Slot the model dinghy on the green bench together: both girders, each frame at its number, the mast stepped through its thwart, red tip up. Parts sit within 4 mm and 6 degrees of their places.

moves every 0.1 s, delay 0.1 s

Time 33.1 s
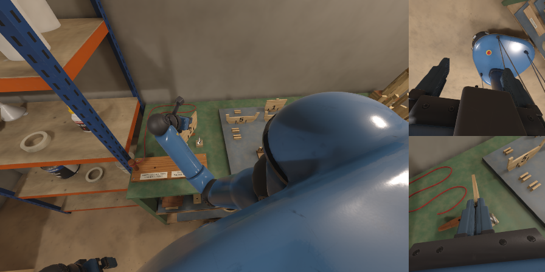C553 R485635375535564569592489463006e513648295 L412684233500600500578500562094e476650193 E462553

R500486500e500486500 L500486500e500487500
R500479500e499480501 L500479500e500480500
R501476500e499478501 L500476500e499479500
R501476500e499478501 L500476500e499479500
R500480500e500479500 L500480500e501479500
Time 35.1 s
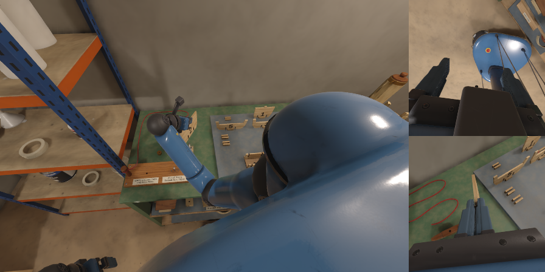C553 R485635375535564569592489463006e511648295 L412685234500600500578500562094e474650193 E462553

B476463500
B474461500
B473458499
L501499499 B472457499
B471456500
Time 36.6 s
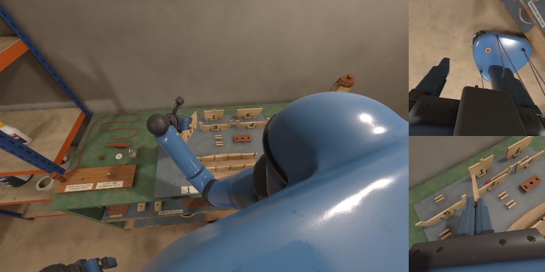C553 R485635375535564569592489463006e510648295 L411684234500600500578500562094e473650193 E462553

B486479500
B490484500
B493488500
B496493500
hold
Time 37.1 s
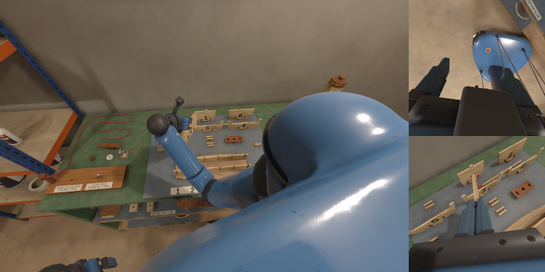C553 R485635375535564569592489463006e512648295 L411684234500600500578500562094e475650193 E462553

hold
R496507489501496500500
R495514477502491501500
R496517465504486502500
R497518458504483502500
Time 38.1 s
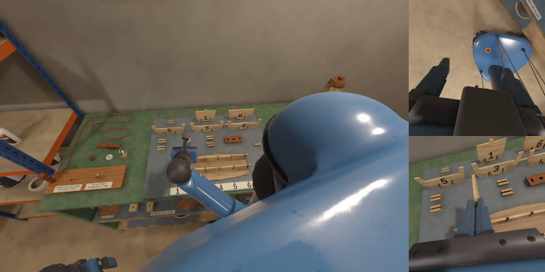C553 R485647345498558581600497504006e545654271 L412684234500600500578500562094e476650193 E462553

R503516491501496502500
R501511498500499501500
hold
hold
hold
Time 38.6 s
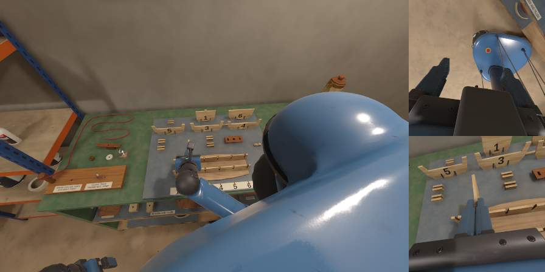C553 R486652341492557581600500510006e558651266 L412684234500600500578500562094e476650193 E462553

hold
hold
hold
R501500500
hold
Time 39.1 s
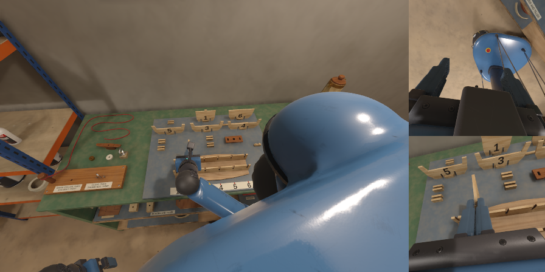C553 R486652341492557581600500510006e558651266 L412684234500600500578500562094e476650193 E462553

R500499500
hold
hold
R500500500
R499501499
R499503499
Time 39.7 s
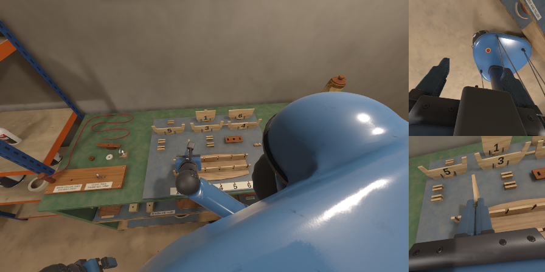C553 R486652341492557581600500510006e558651266 L412684234500600500578500562094e476650193 E462553

R500504500
R500505500
R500506500
R501506500
R501505500
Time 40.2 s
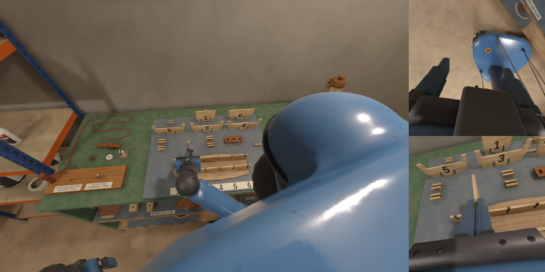C553 R485655341492557581600500510006e558651266 L412684234500600500578500562094e476650193 E462553

R500505500
R500505500
R500505500
R500505499
R500505499
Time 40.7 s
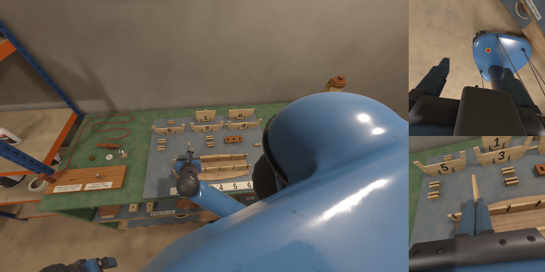C553 R486658341492557581600500510006e560651265 L412684234500600500578500562094e476650193 E462553

R500505500
R500506500
R500506500
R500505500
R500505500
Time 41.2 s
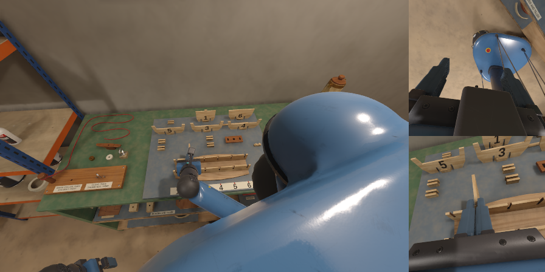C553 R485661341492557581600500510006e561651265 L412684234500600500578500562094e476650193 E462553

R500505500
R500505500
R500506500
R500506500
R500505500
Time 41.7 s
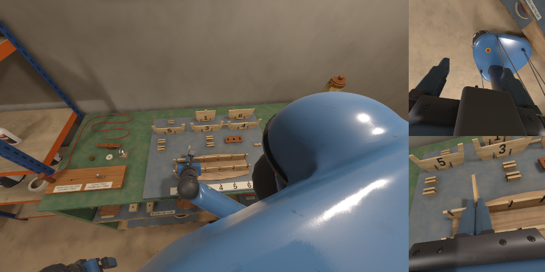C553 R485664341492557581600500510006e562650265 L412684234500600500578500562094e476650193 E462553

R500504500
R500503500
hold
hold
R500500500500500500516
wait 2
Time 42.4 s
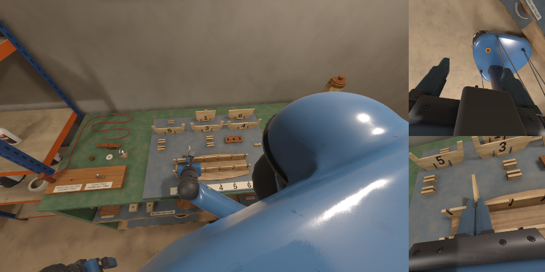C553 R485665341492557581600500510006e562650264 L412684234500600500578500562094e476650193 E462553

hold
hold
hold
R500494500
R500482500
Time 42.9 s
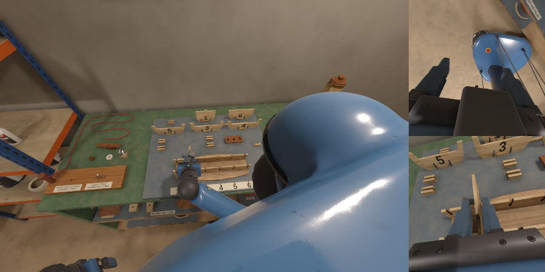C553 R485665341492557581600500510022e562650264 L412684234500600500578500562094e476650193 E462553

R499475501500501499500
R498475504500502498500
R497482512499506498503
R496491520497511498500
R496499526497515498500
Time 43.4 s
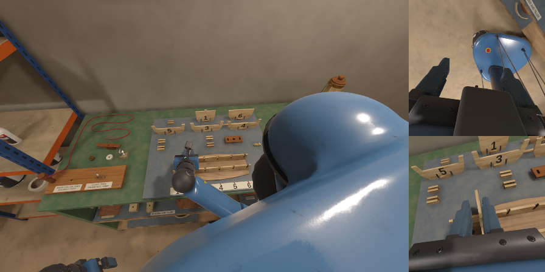C553 R484655345499559581600498503022e554652267 L411684234500600500578500562094e476650193 E462553

R498504529497517499500
R500506529497518500500
R502507528497518500500
R505507528498518500500
R506507529499517501500
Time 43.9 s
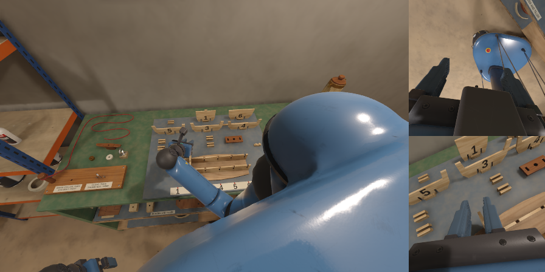C553 R484657360525563573596496471025e533654277 L412684234500600500578500562094e476650193 E462553

R507507529499517501500
R509506528499518501500
R511505527500518501500
R513504527500517500500
R515503527500517500500
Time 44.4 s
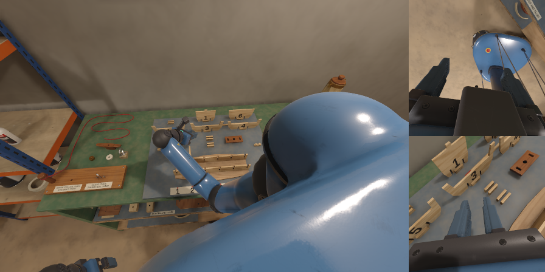C553 R489661376547565560581496441025e519650290 L412684234500600500578500562094e476650193 E462553

R516503526501518500500
R518502525501518500500
R519502525501517500500
R521501523501517499500
R523501522502517499500
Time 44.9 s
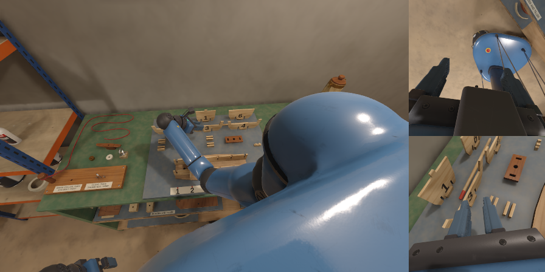C553 R499663391565564542556497417025e511644305 L412684234500600500578500562094e476650193 E462553

R525500521502517499500
R526500519502517498500
R527501517502518497500
R529502515503517497500
R527504512502515498500
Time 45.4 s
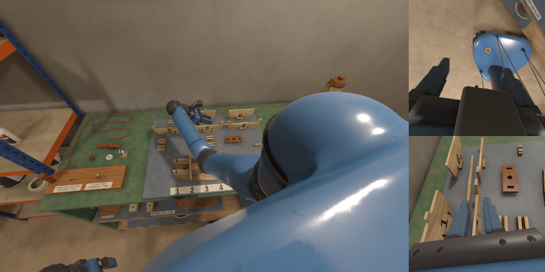C553 R513663401578559520525499403025e509635320 L412684234500600500578500562094e476650193 E462553

R521508506501512498500
R513507502501508498500
R506503500
hold
hold
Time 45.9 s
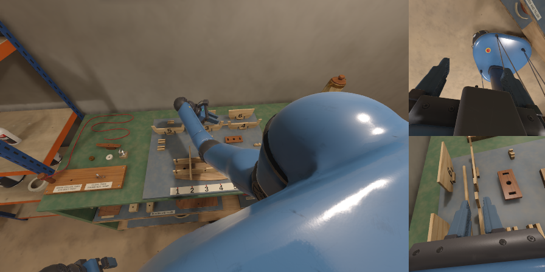C553 R521666404582557508510500400025e510630328 L412684233500600500578500562094e476650193 E462553

hold
hold
hold
R499501500
hold
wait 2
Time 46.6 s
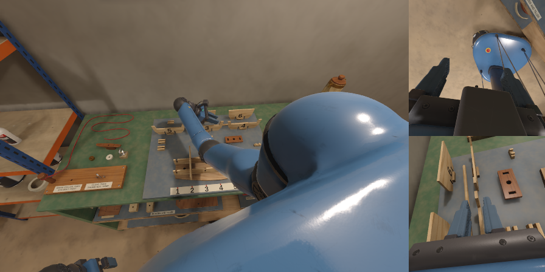C553 R521666404582557508510500401025e510630328 L412684234500600500578500562094e476650193 E462553

R508505501
R515512502499500501500
R518517502
R517518501
R510518500
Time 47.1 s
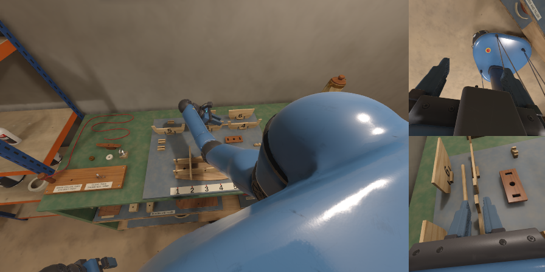C553 R527672405581558508510499401025e512631328 L412684234500600500578500562094e476650193 E462553

R503516500
R500510500
hold
hold
R500499500500501500475
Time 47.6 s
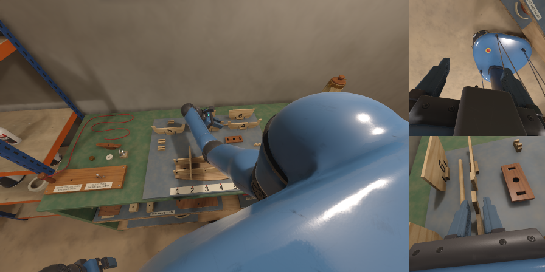C553 R528677405581557508510499401025e514631328 L412684234500600500578500562094e476650193 E462553

hold
hold
hold
hold
hold
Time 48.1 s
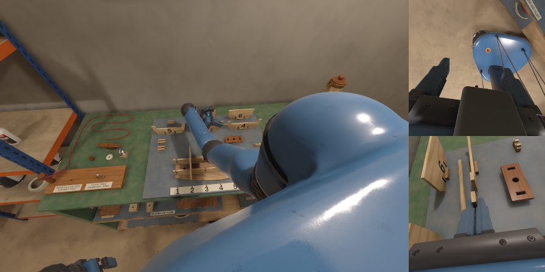C553 R528677405582557507509499400006e513631329 L412684234500600500578500562094e476650193 E462553

hold
hold
R500488500
R499477500500499501500
R494473500499496503500
R488475500498492504500
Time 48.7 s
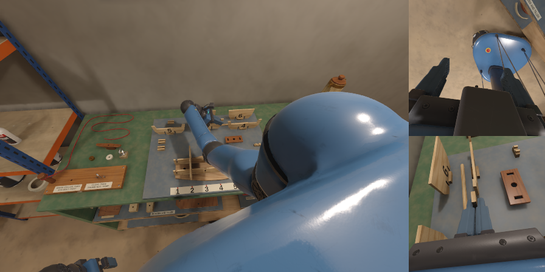C553 R527670405580559509512499401005e514632327 L412684233500600500578500562094e476650193 E462553

R484478499497488506500
R482482498496485506500
R481484497496484506500
R482486496497484506500
R483487494497483505500
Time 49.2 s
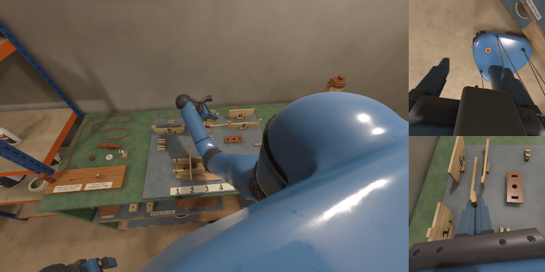C553 R518660404569568524536496407005e514636322 L412684234500600500578500562094e476650193 E462553

R484488493498483504500
R484489492499483504500
R485489490499483503500
R486490489500482502500
R487490489500482502500
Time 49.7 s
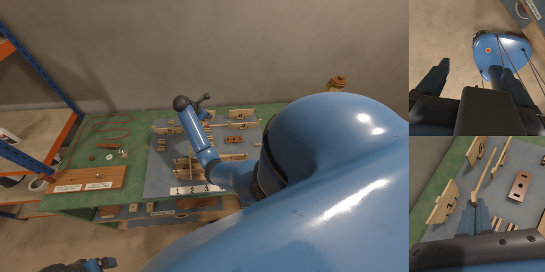C553 R510654399553573542565497424005e516642313 L412684234500600500578500562094e476650193 E462553

R488490487501482501500
R489491486501483500500
R490492485502483500500
R490492485502482500500
R492493484503482499500
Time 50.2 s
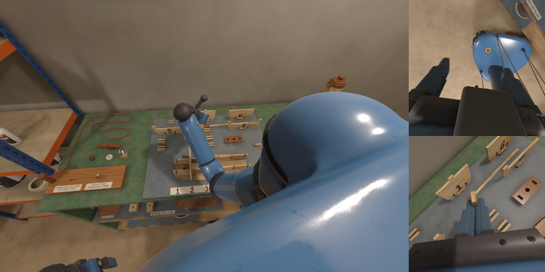C553 R503649392535573559587499450005e520648302 L412684234500600500578500562094e476650193 E462553

R493494482504483499500
R493495480505483498500
R494495479505483498500
R496498478505484498500
R497501476506484498500
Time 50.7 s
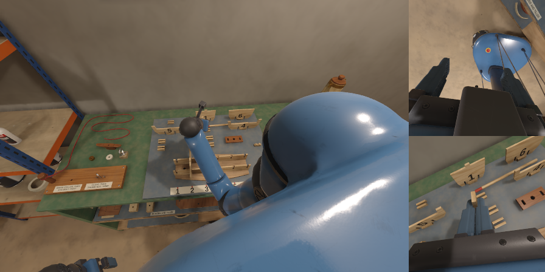C553 R500646381515566573598499481005e529652287 L412684234500600500578500562094e476650193 E462553

R498508472507484499500
R501514470506485500500
R504522470505488501500
R506528472503491502500
R505527481501495502500
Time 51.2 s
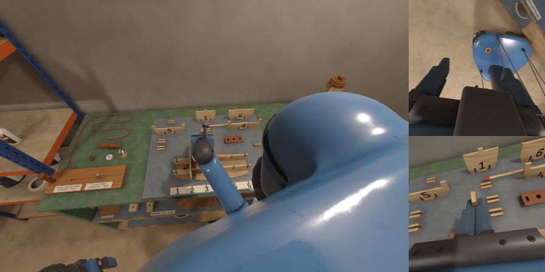C553 R500654366495558581600499507005e547653263 L412684234500600500578500562094e476650193 E462553

R503521491
R501512497
hold
hold
hold
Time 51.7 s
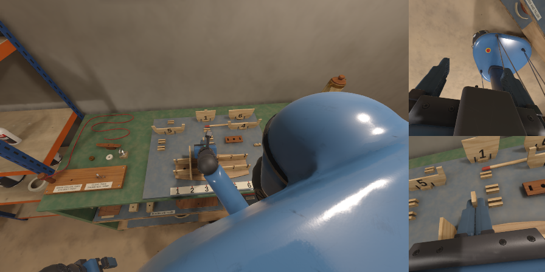C553 R501661362492557581600500510005e555650254 L412684233500600500578500562094e476650193 E462553

hold
R500500500
hold
R499501501
R499502501
R499504500
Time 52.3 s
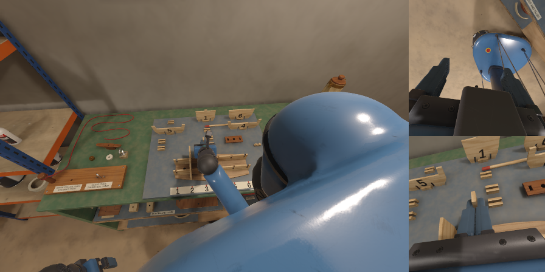C553 R501662362492557581600500510005e554650254 L412684234500600500578500562094e476650193 E462553

R500505500
R500506500
R500505500
R500505500
R500506500
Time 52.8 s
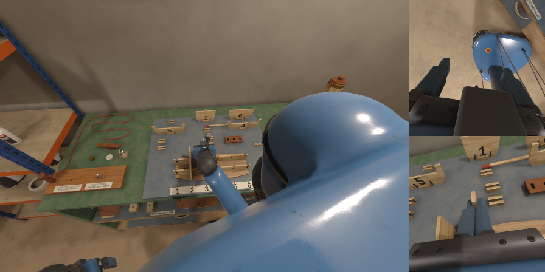C553 R501664362492557581600500510005e555650254 L412684234500600500578500562094e476650193 E462553

R500506500
R500505500
R500505500
R500505499
R500505499
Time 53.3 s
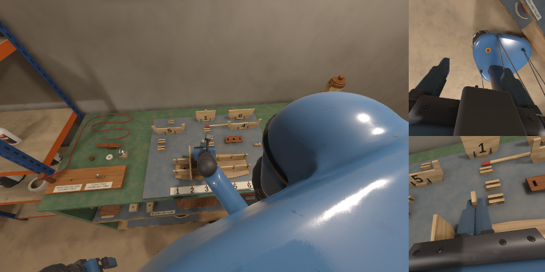C553 R501668362492557581600500510005e555650253 L412684234500600500578500562094e476650193 E462553

R500506500
R500506500
R500505500
R500505500
R501506500
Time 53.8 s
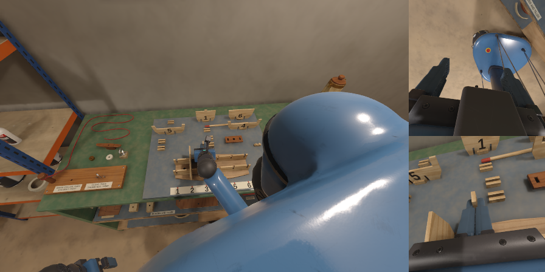C553 R501671362492557581600500510005e555650253 L412684234500600500578500562094e476650193 E462553

R501506500
R500505500
R500505500
R500505499
R500505499
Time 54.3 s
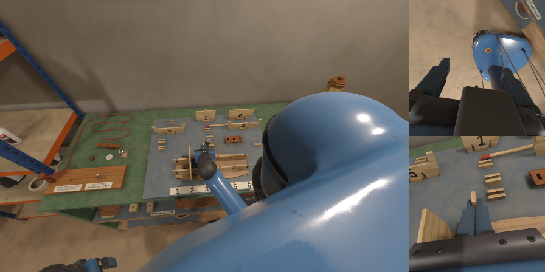C553 R501674362492557581600500510005e556650253 L412684234500600500578500562094e476650193 E462553

hold
hold
R500501500500500500517
hold
hold
hold
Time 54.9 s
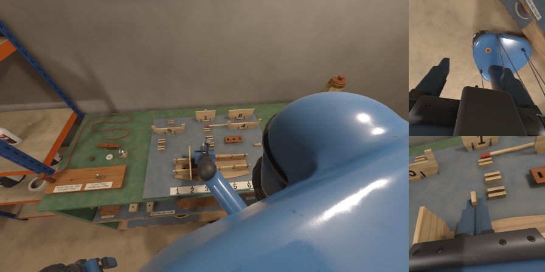C553 R501675362492557582600500510015e556649252 L412684234500600500578500562094e476650193 E462553

hold
hold
R500495500
R500483500
R500472501
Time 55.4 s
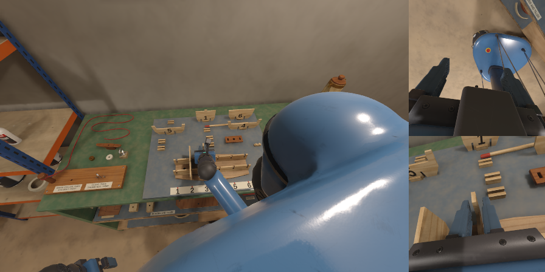C553 R501674362492557582600500510022e556649252 L412684234500600500578500562094e476650193 E462553

R500467501
R500469505499502500500
R501480514498506500500
R504493524497510500500
R506504532496514500500
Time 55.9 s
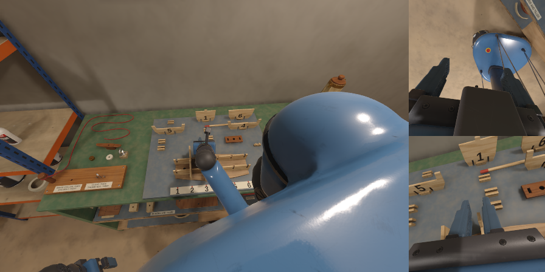C553 R502660368498560580600501502022e548652261 L412684234500600500578500562094e476650193 E462553

R508509537496518500500
R510511538496519501500
R512511536496518501500
R514510535496518500500
R515507534497518500500
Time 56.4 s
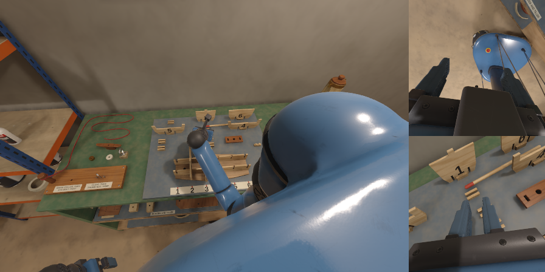C553 R507665386521565573596500472022e536654278 L412684233500600500578500562094e476650193 E462553

R516505533498518500500
R517503532498519500500
R519500531499519500500
R520498529499518500500
R521496527500518499500
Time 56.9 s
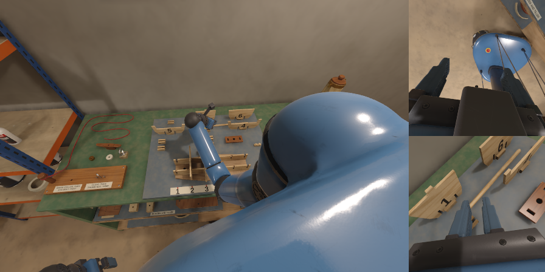C553 R516667404545568558580499440022e525649299 L412684233500600500578500562094e476650193 E462553

R522492526500519498500
R523490525500518498500
R525487523501518498500
R526485521502518498500
R526482519502518498500
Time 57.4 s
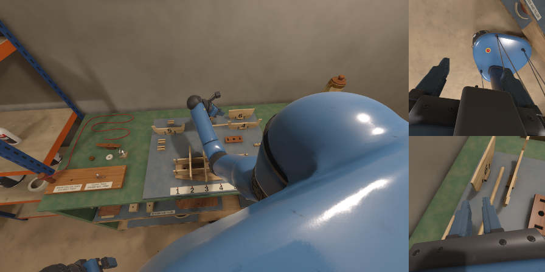C553 R529662418565565539554497416022e520639320 L412684233500600500578500562094e476650193 E462553

R527479517502518497500
R528476515502518496500
R528473513502518496500
R527472510503517496500
R522474507502514497500
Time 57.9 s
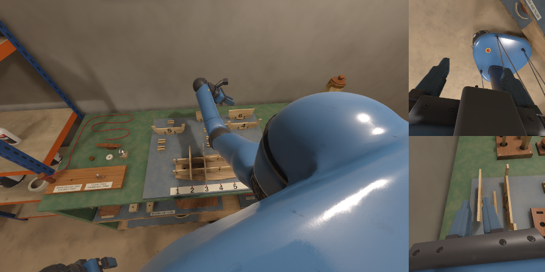C553 R544649427578560517522499402022e519624339 L412684233500600500578500562094e476650193 E462553

R516480504502510498500
R508489502
R502497500500501499500
hold
hold
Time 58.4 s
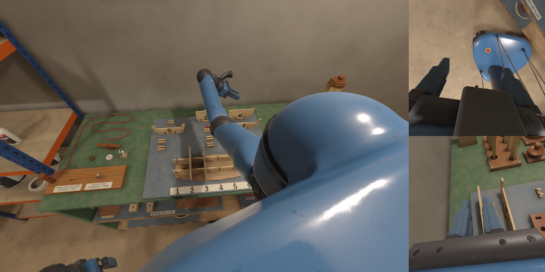C553 R550643429582557508510500400022e521615346 L412684234500600500578500562094e476650193 E462553

B501501500
B505508500
R500500500 B512519500
B520531500
B526541501
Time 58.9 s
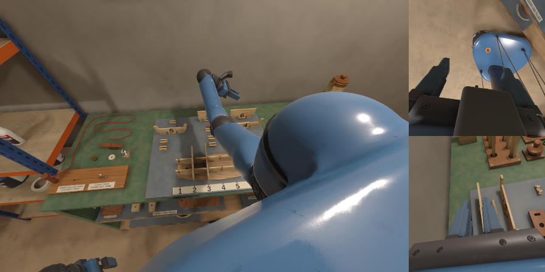C553 R549643428581557508510500400022e520615346 L410684233499600500578501562094e475650193 E462553

B530548501
B532551500
B531550500
B528546500
B524539500
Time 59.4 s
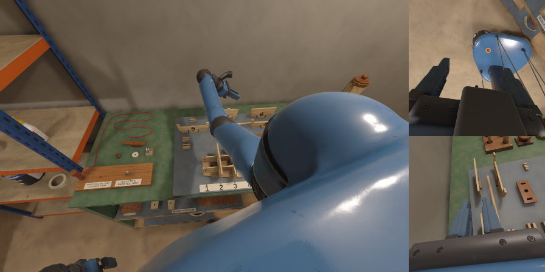C553 R550643429582557508510500401022e525615347 L412685234500600500578500562094e480650193 E462553

B519530500
B512519501
hold
hold
hold
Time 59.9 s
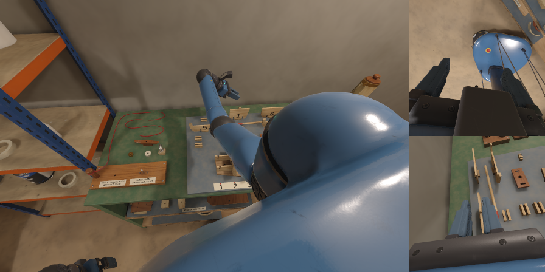C553 R550642429582556508510500401022e523615346 L413685234501600500578500562094e478650193 E462553

hold
hold
hold
hold
hold
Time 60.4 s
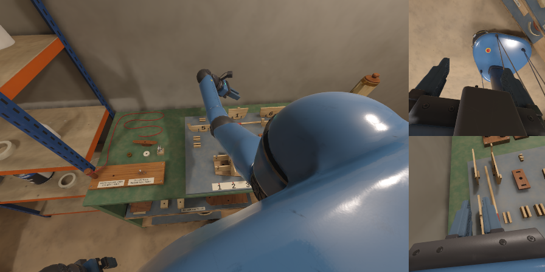C553 R550643429582557508510500401022e521615346 L412684234500600500578500562094e477650193 E462553

hold
hold
L501500500
R499505500e500505500 L499505500e500505500
R498512500e500512500 L499512500e500512500
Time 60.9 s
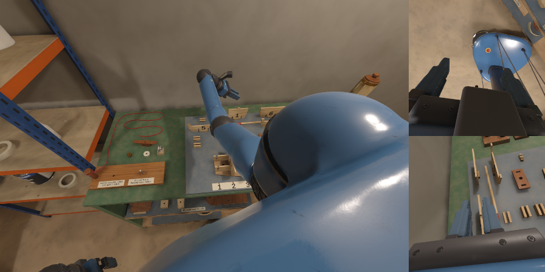C553 R549643429582557508510500401022e520615346 L411684234500600500578500562094e475650193 E462553

R499515500e500517500 L499516500e500517500
R500513500e500515500 L500514500e500515500
R501507500e500508500 Le500508500
hold
hold
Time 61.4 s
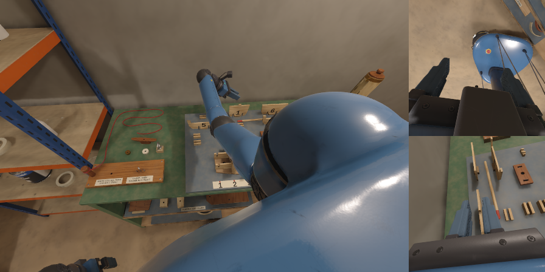C553 R550643429582557508510500401022e521615346 L412684233500600500578500562094e476650193 E462553

hold
hold
R505508500
R510516501
R514521502
